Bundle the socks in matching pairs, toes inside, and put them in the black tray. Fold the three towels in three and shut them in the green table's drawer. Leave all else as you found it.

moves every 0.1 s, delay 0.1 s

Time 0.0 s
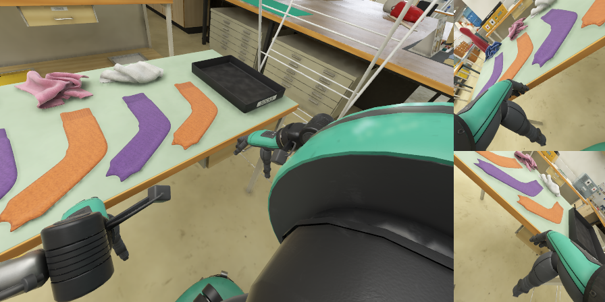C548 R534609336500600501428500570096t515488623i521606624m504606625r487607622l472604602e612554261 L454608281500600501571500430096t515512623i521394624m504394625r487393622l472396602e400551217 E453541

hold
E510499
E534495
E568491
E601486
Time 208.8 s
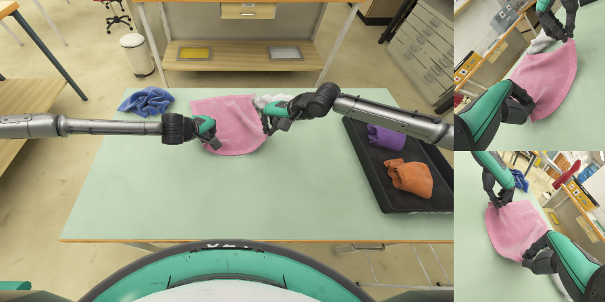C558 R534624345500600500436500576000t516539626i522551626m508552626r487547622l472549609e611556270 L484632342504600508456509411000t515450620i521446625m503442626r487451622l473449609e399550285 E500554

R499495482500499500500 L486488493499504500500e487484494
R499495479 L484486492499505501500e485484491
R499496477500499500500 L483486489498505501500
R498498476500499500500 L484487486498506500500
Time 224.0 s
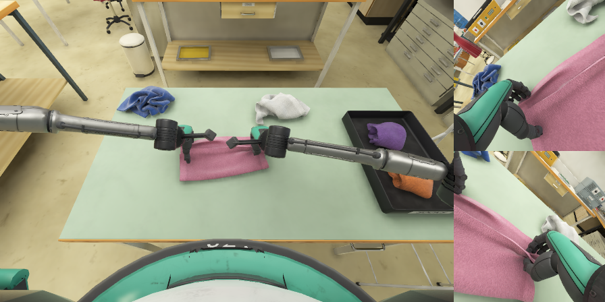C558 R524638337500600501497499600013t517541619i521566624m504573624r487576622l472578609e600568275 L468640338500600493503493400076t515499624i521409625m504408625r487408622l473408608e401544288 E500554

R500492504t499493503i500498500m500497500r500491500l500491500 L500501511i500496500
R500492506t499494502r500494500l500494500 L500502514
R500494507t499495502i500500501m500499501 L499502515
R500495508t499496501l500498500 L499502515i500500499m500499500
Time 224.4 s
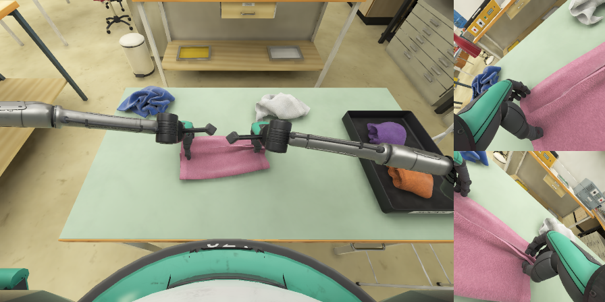C558 R524634338500600501497499600019t516533623i521564624m504569624r487564622l472566609e600566276 L468639343500600493503493400079t515500624i521405625m504407625r487407622l472406607e403544289 E500554

R500495508t499491501i500506501m500501501r500507500l500507500 L499501516500500500500i500501499
R499495508t500487501i500512501m500507500r500513500l500513500 L499498514501500500500i500501500
R499497507t500483501i500516500m500513500r501513500l500516500 L500495509502500500500i500501500m499499500e502496502
Rt500485500i500515500m500514500r500515500l501514500 L500495504502500500500
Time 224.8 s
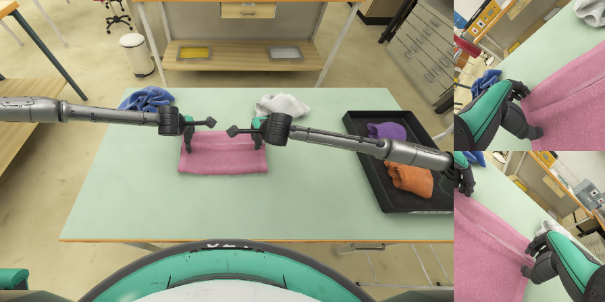C558 R524633342500600501497499600036t515522624i521573626m504573625r487573622l472575609e599565277 L468639348500600494503494400079t515500624i521406625m504406625r487407622l472406607e404544290 E500554

Rt500490500 Li500501500m500501500
Rl500504500
hold
R500499500500499500500t500507500i500496500m500496500r500496500l500496500 L500499500500501500500t500495500i500506500m500504500r500503500l500503501
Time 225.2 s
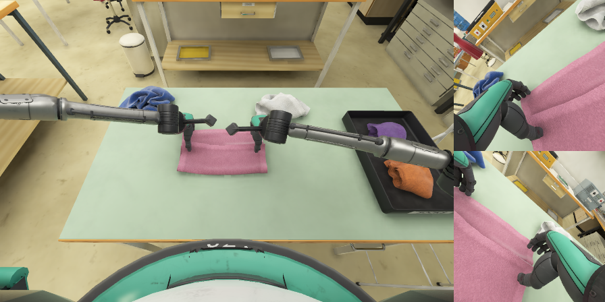C558 R524632342500600501497499600060t515509624i521584625m504584625r487584622l472586609e599565278 L468638349500600495503495400078t515499624i521407625m504407625r487407622l472406607e404544291 E500554

R500499502500496500500t500507500i500495500m500495500r500495500l500495500 L500496501501504500500t500489500i500511500m500509500r500509500l500509502
R500498503500493500500i500495500m500495500r500495500l500495500 L500493501501508500500t500487500i500513500m500512500r500511500l500510502
R500498503500489500500t500501500i500499500m500499500r500497500 L500491501502511500500t500489500i500506500m500512500r500511500
R500498504499487500500t500510499i500495500m500497500 L500490501502513499500t500496500i500505500m500505500r500505500l500504500
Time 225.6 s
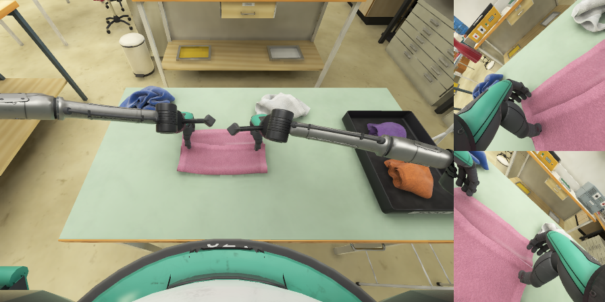C558 R523632343500600501490499599049t515516624i521580625m504580625r487580622l472581609e600564277 L468636349500600496495496400055t515488624i521419625m504417625r487417622l472415609e402542289 E500554

R501498505499485500500t500499500i500499500m499500500 L500491501502516499500t500497500m500504500r500504500l500504500
R500498505500484500500t500508499i500494499m500496499 L500492502502517499500t500496500i500504500m500501500r500506500l500507500
R500499505500483501500t500496500i501500500m500499500 L500494502502517499500t500501500i500500501r500503500l500503500e496491498
R500500506500483501500i500501500 L500498502501517499500t500496500i500502500m500502500r500499500l500500499e497489499
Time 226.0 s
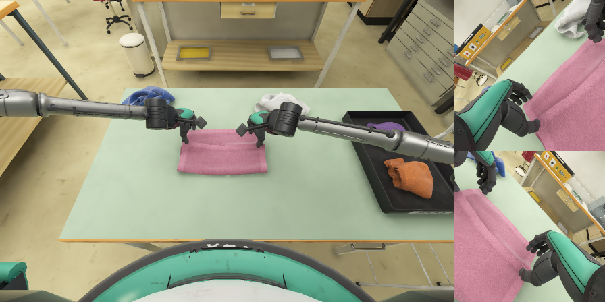C558 R523631345500600500468500595041t515521624i521575625m504577625r487579622l472580609e602561277 L468633350500600499473499404046t515483624i521423625m504422625r487424622l472422610e399539288 E500554

R501500506500483501500 L500499503501518500500t500501500i501500500m500501500l500498500
R501500505500483501500i500501500 L500500503500518500500i500501500e501493501
R500500505500483501500 L500499503500517499500t500501500i500499500e501494501
R500500506500483501500 L499500503500517499500e504492503
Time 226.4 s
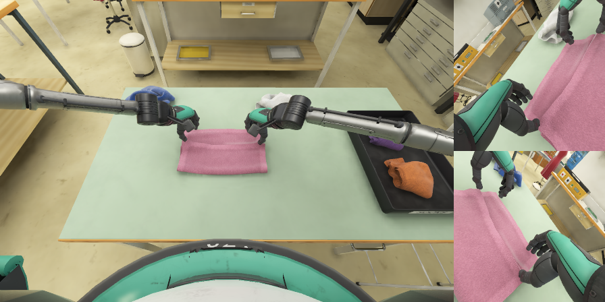C558 R524632347499600500446499584046t515517624i521577625m504577625r487579622l472580609e603558278 L468633351500600500449500414046t515484624i521423625m504423625r487422622l472420609e399535288 E500554

R500501506500484500500 L499501502500518499500e507489506
R500499507501484500500e497491508 L500499504501517499500e512485508
R500501504500486500500e496493507 L499500504501515500500e509491507
R500499505500487501500 L500498505501513500500e500505500
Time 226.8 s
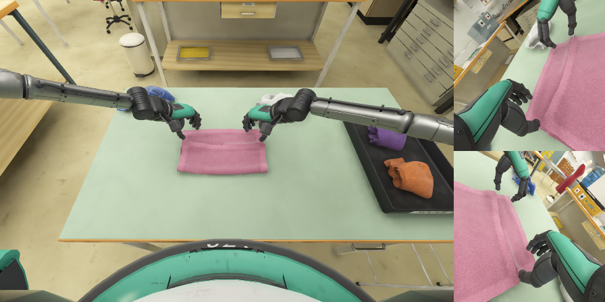C558 R524632350499600501428499569046t515517624i521577625m504577625r487578622l472580609e602554281 L468633352502600500430501429046t515484624i521422625m504423625r487422622l472420610e403530291 E500554

R500501504500487501500 L500501502500513500500e491521493
R500501505500486501500 L500502501500515500500
R499499506500484500500 L499500503500517499500
R500501506500483500500 L499501503500518499500
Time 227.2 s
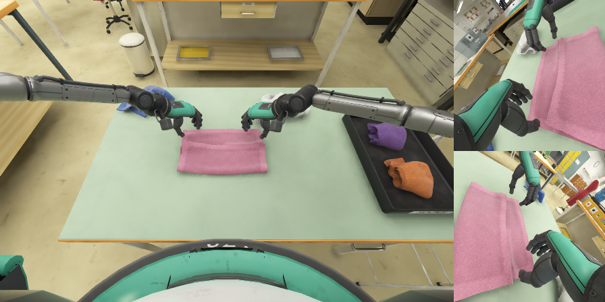C558 R524632352498600500416498554046t515517624i521577625m504577625r487578622l472580609e599555283 L468633354502600501417502444046t515484624i521422625m504423625r487422622l472420610e400541288 E500554

R500502506501483501500 L499501504501518499500
R500502506501483501500 L500501504501518500500
R499502506500483501500 L500501504500518500500
R500502507500483500500 L500502504500518500500
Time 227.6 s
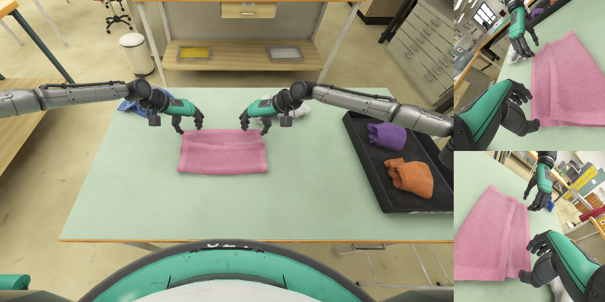C558 R523633355497600501405497532046t515517624i521577625m504577625r487578622l472580609e594559286 L467633355503600500406503467046t515484624i521422625m504423625r487422622l472420610e402549288 E500554

R500503507500483500500 L499502504500517499500
R499503506500485501500 L500502503501515499500
R500503505500487501500 L500502503501513500500e515504509
R500502505501489500500 L500501503500511500500
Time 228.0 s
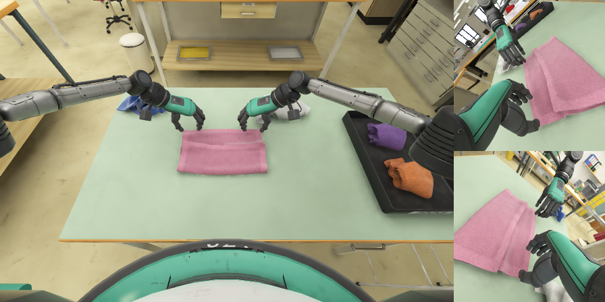C558 R523634357496600499401496510046t515517624i521577625m504577625r487578622l472580609e586561289 L467634357504600500401504490046t515484624i521422625m504423625r487422622l472420610e408553290 E500554

R500501503501492500500 L500500503500509500500
hold
hold
hold
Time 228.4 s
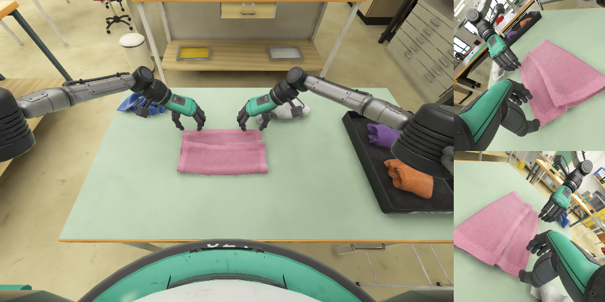C558 R523635358496600500400496500046t515517624i521577625m504577625r487578622l472580609e583562290 L467635358504600500400504500046t515484624i521422625m504423625r487422622l472420610e411554292 E500554

R499501500 L501501499
R498502500 L502503499
R497504500 L504505499
R496505499 L504505499
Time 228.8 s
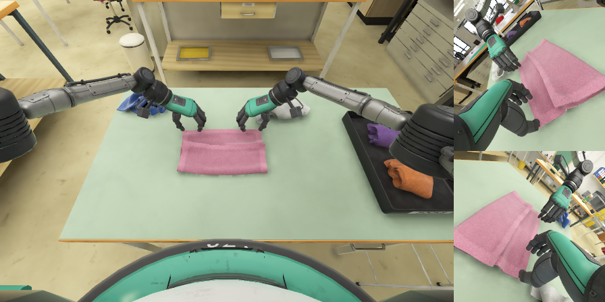C558 R522636358496600500400496501046t515517624i521577625m504577625r487578622l472580609e582562290 L468636358504600500400504500046t515484624i521422625m504423625r487422622l472420610e412554292 E500554

R496507499 L503506499
R497507499 L502507499
R499507500 L501507499
R500507500 L500507500
